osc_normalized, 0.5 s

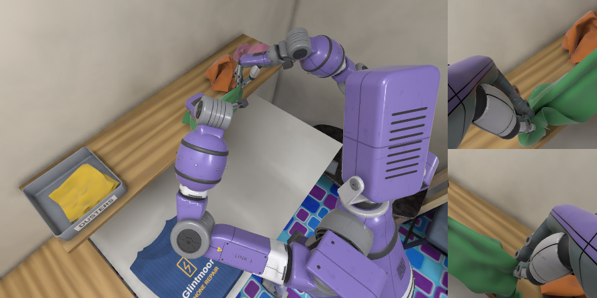R 566 -130 1265, 15 33 -93, 92 30 26, 0, tips 13 43 124, 22 51 126, 3 50 127, -13 46 122. L 558 54 1259, 11 -21 -97, -95 25 -17, 0, tips 16 -38 125, 22 -52 126, 7 -51 125, -13 -47 122. Base. Camera 188 394 1826, 36 -42 -83, -75 -66 0

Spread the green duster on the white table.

[-0.029, -0.043, -0.001, 0.000, 0.000, 0.000, 0.99, 0.000, 0.000, 0.000, 0.000, 0.000, 0.000, 0.000, 0.000, 0.000, 0.000, 0.000, 0.000, -0.024, 0.045, -0.001, 0.000, 0.000, 0.000, 1.00, 0.000, 0.000, 0.000, 0.000, 0.000, 0.000, 0.000, 0.000, 0.000, 0.000, 0.000, 0.000, 0.000, 0.000, 0.000]
